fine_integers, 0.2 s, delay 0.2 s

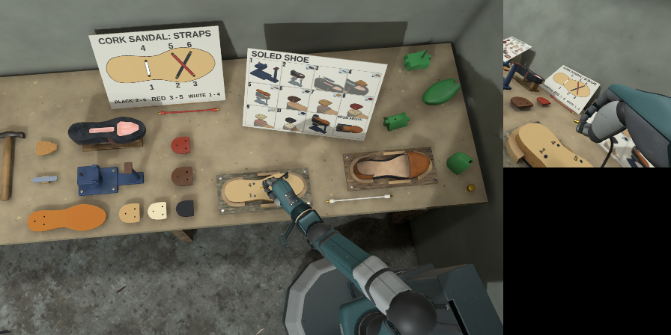R 227 -507 140, 32 -53 -78, 1 -83 56, 0, tips 15 36 124, 16 57 125, 6 45 63. Base. Camera 382 -213 1482, -10 -26 -96, -94 33 0
22686,-50746,13989,25150,1376,4064,0,1519,3611,12350,1631,5661,12529,634,4482,6294,0,0,0

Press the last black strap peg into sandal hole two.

23103,-49904,11977,25338,3918,1048,0,1919,5011,11850,1831,4061,11929,634,4563,6247,0,0,3
